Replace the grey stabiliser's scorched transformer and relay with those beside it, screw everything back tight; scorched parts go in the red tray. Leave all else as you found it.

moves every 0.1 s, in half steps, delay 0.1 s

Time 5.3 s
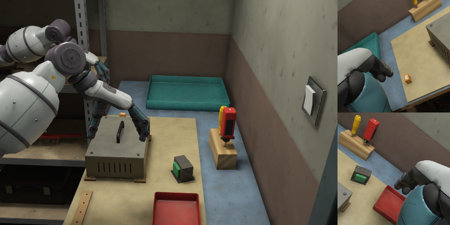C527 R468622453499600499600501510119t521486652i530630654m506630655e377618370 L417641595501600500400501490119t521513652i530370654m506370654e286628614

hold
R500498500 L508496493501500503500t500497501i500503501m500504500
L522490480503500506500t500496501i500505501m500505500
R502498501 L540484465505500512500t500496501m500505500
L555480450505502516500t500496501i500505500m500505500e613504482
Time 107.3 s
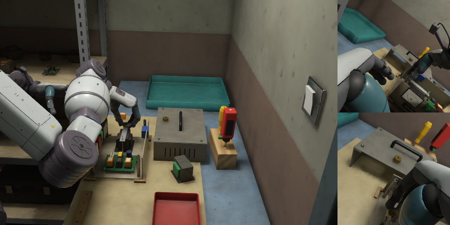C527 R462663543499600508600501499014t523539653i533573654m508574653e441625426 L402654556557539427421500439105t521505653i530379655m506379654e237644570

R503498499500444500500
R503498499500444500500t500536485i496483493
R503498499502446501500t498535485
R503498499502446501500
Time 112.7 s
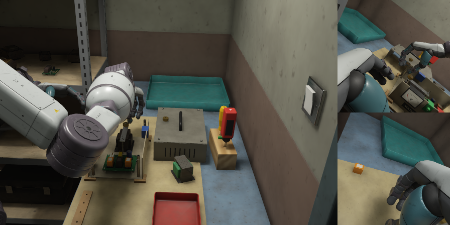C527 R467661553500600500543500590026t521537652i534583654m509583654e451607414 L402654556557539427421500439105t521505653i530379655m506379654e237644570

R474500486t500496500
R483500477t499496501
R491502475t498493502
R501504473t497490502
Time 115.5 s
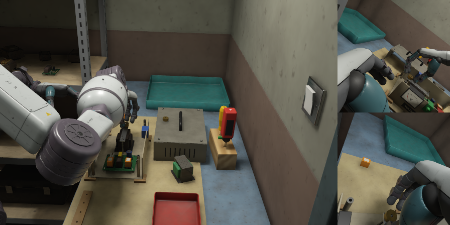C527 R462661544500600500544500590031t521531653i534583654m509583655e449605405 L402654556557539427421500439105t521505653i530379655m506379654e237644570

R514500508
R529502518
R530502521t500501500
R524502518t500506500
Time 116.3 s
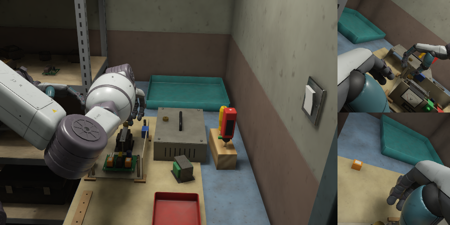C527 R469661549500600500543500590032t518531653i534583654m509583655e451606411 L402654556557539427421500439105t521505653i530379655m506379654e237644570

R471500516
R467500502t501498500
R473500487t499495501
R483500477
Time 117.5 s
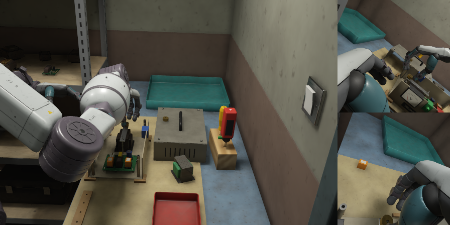C527 R465660546500600500544500590039t520524654i534583654m509583655e450606408 L402654556557539427421500439105t521505653i530379655m506379654e237644570

R521502521t497506499
R511500526t503506500
R496500528t505506500
R486498526t507505500
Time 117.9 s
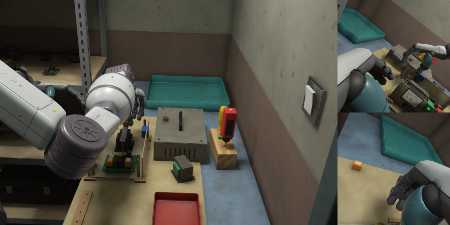C527 R469661550500600500543500590034t515529653i534583654m509583655e451606411 L402654556557539427421500439105t521505653i530379655m506379654e237644570

R472500517t508505500
R466500504t509503501
R468500487t508499501e496498486
R479500477t505497501
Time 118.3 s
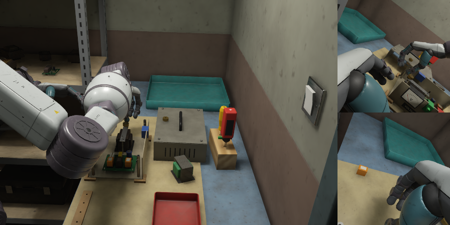C527 R465661553500600500543500590026t521537652i534583654m509583655e451608415 L402654556557539427421500439105t521505653i530379655m506379654e237644570

R490502472t503494501
R501504473t499493501 L501502498
R511502476t496492501
R517502482t493490502
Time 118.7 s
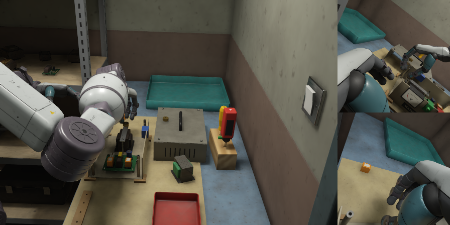C527 R462660548500600500543500590024t530538652i534583654m509583655e450607410 L402654556557539427421500439105t521505653i530379655m506379654e237644570

R522504485t490490502
R528504490t488492501
R530506499t487497500
R529508509t489503499
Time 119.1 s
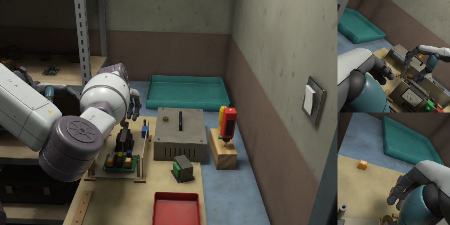C527 R465660546500600500544500590039t524524655i534583654m509583655e450605408 L402654556557539427421500439105t521505653i530379655m506379654e237644570

R521504521t494507499
R511500529t498508499
R497498530t501507499
R486500526t504506499
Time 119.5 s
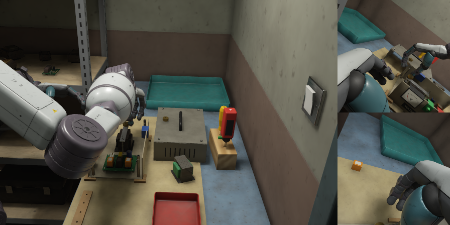C527 R469661550500600500543500590034t514528654i534583654m509583655e451606411 L403654556557539427421500439105t521505653i530379655m506379654e237644570

R475500516t505504499
R467500502t507502500
R470500488t508499501
R481500476t506497501
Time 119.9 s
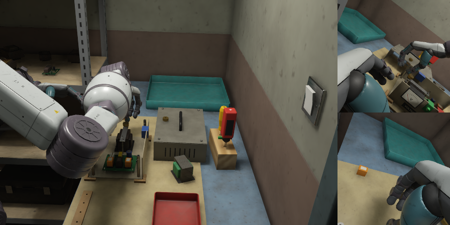C527 R464661553500600500543500590025t519538652i534583654m509583655e451608415 L402654556557539427421500439105t521505653i530379655m506379654e237644570

R490502472t504494501
R499504470t502491502
R503504465t498487503e499482468
R508504461t495487503
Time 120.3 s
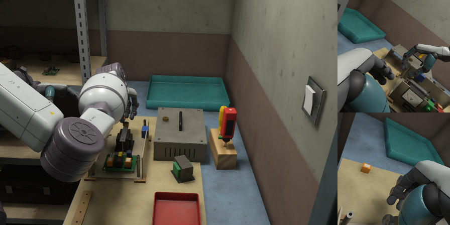C527 R461660549500600500543500590022t528541651i534583654m509583655e449607410 L402654556557539427421500439105t521505653i530379655m506379654e237644570

R508504473t492489502
Rt493494501
R500500500t498502500
Rt500504499
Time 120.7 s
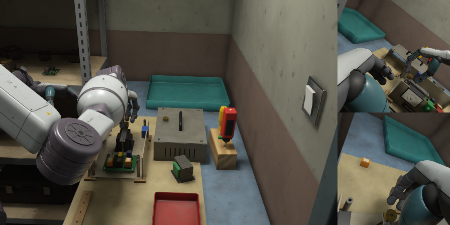C527 R462661543500600500544500590035t521527654i534583654m509583655e449605405 L402654556557539427421500439105t521505653i530379655m506379654e237644570

Rt501505499
hold
R509500505
R522500514
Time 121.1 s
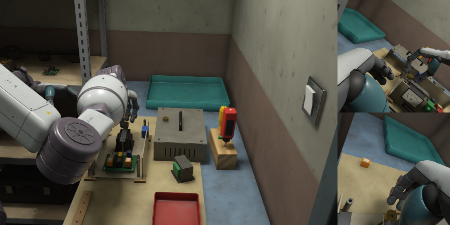C527 R462661544500600500544500590031t521532653i534583654m509583655e449605405 L402654556557539427421500439105t521505653i530379655m506379654e237644570

R526500519
R527500517t499504499
R522502519t500508499
R516502525t502511499
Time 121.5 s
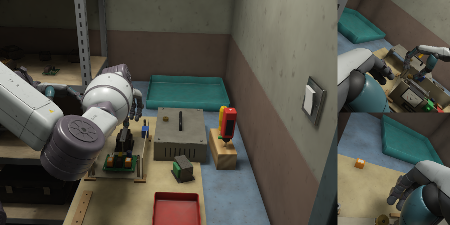C527 R467660546500600500543500590038t520525654i534583654m509583655e450605408 L402654556557539427421500439105t521505653i530379655m506379654e237644570

R503502531t503511499
R491502534t505510499
R478502524t505506499
R467500509t505501500
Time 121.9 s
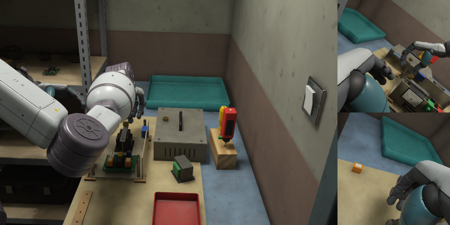C527 R468661553500600500543500590026t521537653i534583654m509583655e451606414 L402654556557539427421500439105t521505653i530379655m506379654e237644570

R469498494t500497500
R478500481t499495501
R488502475
R496504475t498492502
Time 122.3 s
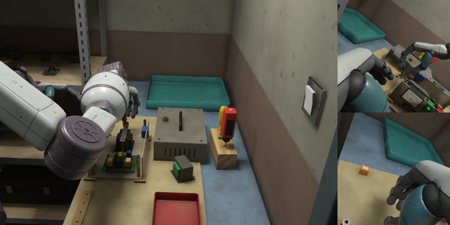C527 R462660551500600500543499590022t524541652i534583654m509583655e450608413 L402654556557539427421500439105t521505653i530379655m506379654e237644570

R505504475t496488502
R515504476t493487502
R522504480t491488501
R528506486t489490501
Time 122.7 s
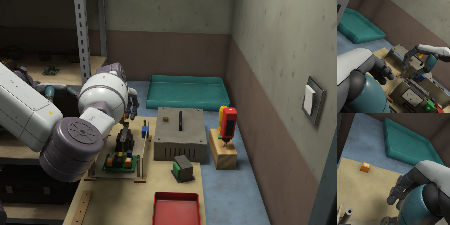C527 R462660548500600500544500590027t528536653i534583654m509583655e449607409 L402654556557539427421500439105t521505653i530379655m506379654e237644570

R530508496t489494500
R527508506t491499500
R521504516t496502500e508496514
R514500524t500504500
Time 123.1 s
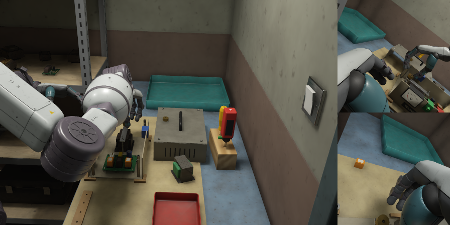C527 R468661547500600500544500590037t516526654i534583654m509583655e450606408 L402654556556539427421500439105t521505653i530379655m506379654e237644570

R503498527t505506500
R491500529t506506500
R479500522t508505500
R467502509t507502500
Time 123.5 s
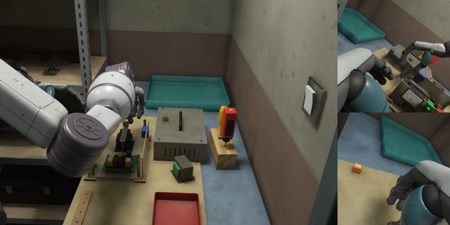C527 R468660553500600500543500590029t517534653i534583654m509583655e452606413 L402654556557539427421500439105t521505653i530379655m506379654e237644570

R467500493t505500500
R477500480t502498500
R487500474t500496500
R498502474t497496500
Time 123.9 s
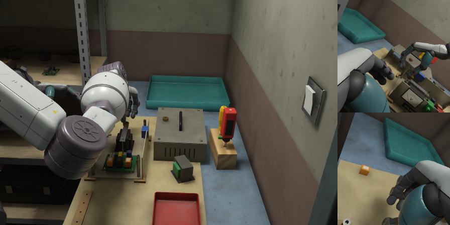C527 R462660551500600500543500590026t526536653i534583654m509583655e450608413 L402654556557539427421500439105t521505653i530379655m506379654e237644570

R508502477t496495500
R515502481t494495501
R515504481t492495501
R509508480t490497500
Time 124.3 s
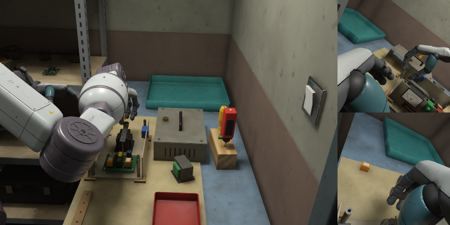C527 R462660547500600500544500590031t527531653i534583654m509583655e450606409 L402654556557539427421500439105t521505653i530379655m506379654e237644570

R503510481t490500500
R497508485t494502499
R494502490t501503500
Rt504503500
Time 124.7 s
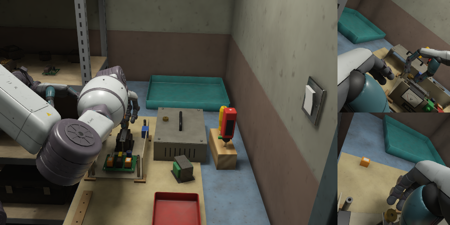C527 R462661543500600500544500590032t517530653i534583654m509583655e449605405 L402654556557539427421500439105t521505653i530379655m506379654e237644570

hold
Rt502502500i500499500m500498500
Rt501505500i500496500m500495500
Rt501505500m500495500
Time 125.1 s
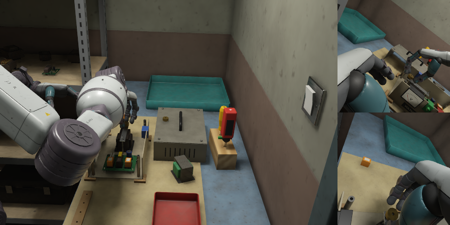C527 R462661543500600500544500590029t521533653i534582654m509582655e448605404 L402654556557539427421500439105t521505653i530379655m506379654e237644570

Rt500505500i500496500m500495500
Rt500505500i500496500m500495500
Rt500499500i500496500m500495500
Rt500499500i500496501m500495500
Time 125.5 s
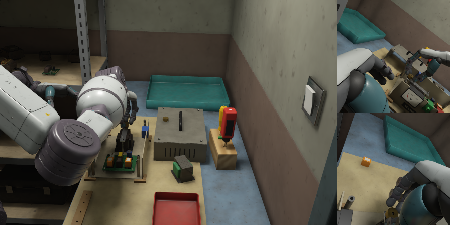C527 R462661543500600500544500590018t521538654i534577654m509576655e448605404 L402654556557539427421500439105t521505653i530379655m506379654e237644570

Ri500496500m500499499
Ri500495500
Ri500493500
Rt501506499i499498500m500498500
